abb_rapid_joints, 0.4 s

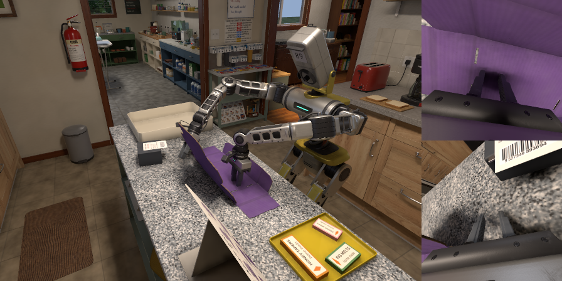R joints 101 36 -122 74 -85 25 49, 668 -198 873, 63 29 -72, -1 -93 -38, 30. L joints 105 17 -118 78 -75 68 55, 531 81 857, 11 0 -99, -1 -100 0, 30. Torso joints 331. Base. Camera 1037 826 1529, -41 -78 -47, -89 46 -1
T_ROB_R: MoveAbsJ [101.4,36.2,-122.4,74.1,-85.2,25.3,49.2], vmax, fine, tool0;
T_ROB_R: g_MoveTo 30.4;
T_ROB_L: MoveAbsJ [105.1,16.9,-118.1,77.8,-75.1,67.5,55.0], vmax, fine, tool0;
T_ROB_L: g_MoveTo 30.4;
Set_torso [331.3];
Set_base [0.0,0.0,0.0];

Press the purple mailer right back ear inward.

T_ROB_R: MoveAbsJ [107.2,37.3,-125.2,84.3,-95.1,33.2,59.7], vmax, fine, tool0;
T_ROB_L: MoveAbsJ [104.0,17.0,-118.5,77.7,-75.8,66.5,55.1], vmax, fine, tool0;
Set_base [0.1,0.0,0.0];
